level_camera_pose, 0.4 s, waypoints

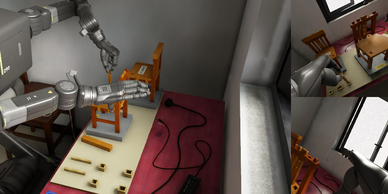R -24 595 841, 59 73 34, 76 -65 5, 96, tips 15 -29 113, 21 122 113, 4 123 114, -13 123 111, -28 118 91. L -128 676 1180, -2 96 -27, -97 5 25, 0, tips 14 -41 124, 17 -55 125, 7 -45 63, -10 -43 56, -22 -41 51. Base. Camera 841, 3 57 82, 100 -5 0
R494649460559573534576435505096t500500500i500500500m500500500r500500500l500500500 L468669545498596473403505525000t500500500i500500500m500500500r500500500l500500500 B500500500

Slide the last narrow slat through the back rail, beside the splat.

R494649460559573535576435505096t500500499l500501499 L470632537497596473403503522001t508471486i506529484
